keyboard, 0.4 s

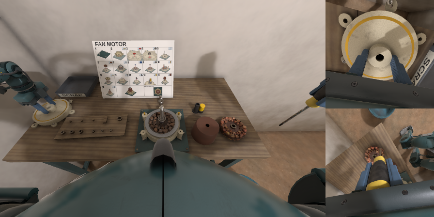R 390 197 202, -3 100 1, -35 0 -94, 29. L -583 445 383, 0 100 0, -2 0 100, 48. Base. Head 0 50. Camera 490, 0 77 64, 100 0 0

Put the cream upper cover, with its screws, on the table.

R> x28 L> z18
